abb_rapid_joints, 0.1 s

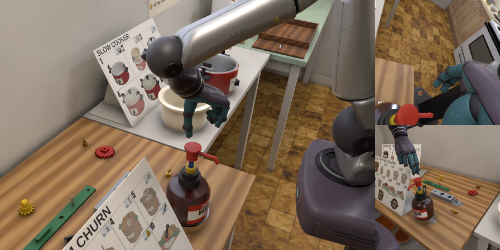R joints -10 21 18 97 157 -99 -24, 399 73 308, -4 -2 -100, -55 -83 3, 64, tips 15 7 124, 24 86 125, 6 86 125, -10 41 66, -21 40 59. Torso joints 730. Base. Camera 250 776 795, 21 -80 -56, -95 -30 7
MoveAbsJ [-10.0,21.3,18.0,96.8,157.2,-98.8,-24.3], vmax, fine, tool0;
g_MoveTo 64.4;
Set_thumb [14.8,6.9,124.0];
Set_index [23.9,86.3,125.3];
Set_middle [6.2,86.3,124.8];
Set_ring [-9.7,40.8,65.7];
Set_little [-21.3,39.5,58.7];
Set_torso [729.9];
Set_base [0.0,0.0,0.0];

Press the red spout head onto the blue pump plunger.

MoveAbsJ [-9.5,16.2,18.6,98.2,158.4,-102.4,-25.7], vmax, fine, tool0;
Set_thumb [14.7,7.0,124.0];
Set_middle [6.3,87.0,124.7];
Set_ring [-9.7,39.8,66.6];
Set_little [-20.8,39.6,59.0];
Set_base [0.1,0.0,0.0];
